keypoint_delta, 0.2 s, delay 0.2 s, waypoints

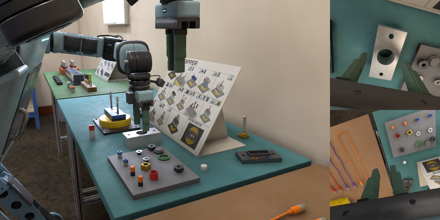R 22 75 587, 1 100 1, -38 -1 92, 22. L -82 311 908, 0 100 0, 44 -1 -90, 70. Base. Camera 381, 0 28 96, 100 1 0

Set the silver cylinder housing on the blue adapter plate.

R501500501498501499498501499 L501520499501499500499500499 B500500500
